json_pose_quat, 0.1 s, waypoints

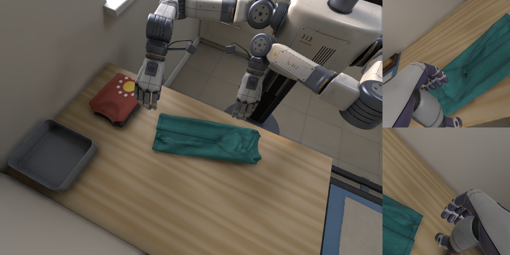R 533 -422 985, 16 2 -99, 96 22 16, 28, tips 15 25 124, 21 68 125, 4 69 125, -12 69 121, -27 71 109. L 377 -164 932, 0 0 -100, -98 -17 0, 70, tips 15 -4 124, 21 -89 125, 4 -89 125, -13 -90 122, -27 -88 109. Base. Camera 848 -182 1551, -44 -14 -89, -43 90 7
{"right": {"position": [0.533, -0.422, 0.985], "rotation": [0.056, 0.623, 0.778, 0.056], "gripper": 0.028, "thumb": [0.015, 0.025, 0.124], "index": [0.021, 0.068, 0.125], "middle": [0.004, 0.069, 0.125], "ring": [-0.012, 0.069, 0.121], "little": [-0.027, 0.071, 0.109]}, "left": {"position": [0.377, -0.164, 0.932], "rotation": [0.000, -0.766, 0.642, 0.000], "gripper": 0.070, "thumb": [0.015, -0.004, 0.124], "index": [0.021, -0.089, 0.125], "middle": [0.004, -0.089, 0.125], "ring": [-0.013, -0.090, 0.122], "little": [-0.027, -0.088, 0.109]}, "base": [0.000, 0.000, 0.000]}

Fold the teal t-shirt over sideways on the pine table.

{"right": {"position": [0.513, -0.406, 0.968], "rotation": [0.015, 0.542, 0.840, 0.011]}, "left": {"position": [0.377, -0.164, 0.931], "rotation": [-0.003, -0.768, 0.641, 0.001], "gripper": 0.069, "little": [-0.028, -0.092, 0.108]}}
